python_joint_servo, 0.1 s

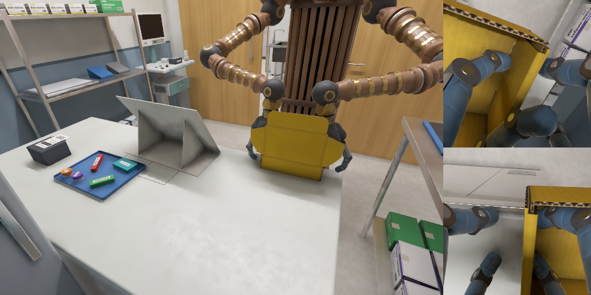R joints 31 69 -100 96 66 -86 20, 648 -75 22, 1 -7 -100, 67 74 -5, 65, tips 0 -43 179, 37 -2 178, -6 42 178, -43 0 179. L joints 38 69 -100 98 63 -94 42, 647 169 34, -1 19 -98, -93 36 8, 0, tips 0 45 179, 38 14 186, 1 28 113, -45 2 177. Torso joints 377. Base. Camera 1441 143 549, -76 -40 -52, -45 89 -4
right.servo_j([0.542, 1.199, -1.752, 1.667, 1.144, -1.499, 0.351])
right.gripper.move(0.065)
right.move_thumb(0.000, -0.043, 0.179)
right.move_index(0.037, -0.002, 0.178)
right.move_middle(-0.006, 0.042, 0.178)
right.move_ring(-0.043, 0.000, 0.179)
left.servo_j([0.659, 1.200, -1.752, 1.711, 1.099, -1.634, 0.735])
left.gripper.move(0.000)
left.move_thumb(0.000, 0.045, 0.179)
left.move_index(0.038, 0.014, 0.186)
left.move_middle(0.001, 0.028, 0.113)
left.move_ring(-0.045, 0.002, 0.177)
torso.move(0.377)
base.move(0.000, 0.000, 0.000)

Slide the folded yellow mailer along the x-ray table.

right.servo_j([0.489, 1.200, -1.749, 1.574, 1.145, -1.508, 0.320])
right.gripper.move(0.094)
right.move_index(0.053, -0.014, 0.182)
right.move_middle(-0.017, 0.071, 0.184)
left.servo_j([0.612, 1.204, -1.738, 1.623, 1.098, -1.625, 0.689])
left.gripper.move(0.001)
left.move_index(0.037, 0.012, 0.186)
left.move_middle(-0.001, 0.024, 0.114)
left.move_ring(-0.044, 0.001, 0.178)
torso.move(0.376)
